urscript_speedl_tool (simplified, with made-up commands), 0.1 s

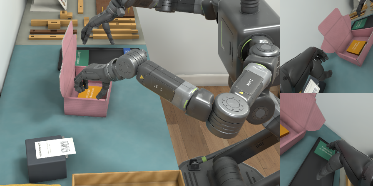R -130 827 1640, -1 100 -1, -100 -1 -6, 96, tips 15 -12 123, 21 105 125, 4 106 125, -12 107 122, -28 104 102. L -113 768 1170, -23 96 14, 82 27 -51, 40, tips 15 -19 124, 21 -74 125, 4 -75 125, -13 -75 121, -27 -77 109. Base. Camera 1722, 3 55 84, 100 -5 0

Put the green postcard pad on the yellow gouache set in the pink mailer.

right: speedl(in_tool([-0.087, 0.217, 0.056, -0.06, 0.03, -0.07]), a=5)
right: rq_move(0)
right: set_thumb([0.000, 0.000, 0.000])
right: set_index([0.000, 0.000, 0.000])
right: set_middle([0.000, 0.000, 0.000])
right: set_ring([0.000, 0.000, 0.000])
right: set_little([0.000, 0.000, 0.000])
left: speedl(in_tool([0.000, 0.000, 0.000, 0.00, 0.00, 0.00]), a=5)
left: rq_move(148)
left: set_thumb([0.000, 0.000, 0.000])
left: set_index([0.000, 0.000, 0.000])
left: set_middle([0.000, 0.000, 0.000])
left: set_ring([0.000, 0.000, 0.000])
left: set_little([0.000, 0.000, 0.000])
set_base([0.000, 0.000, 0.00])
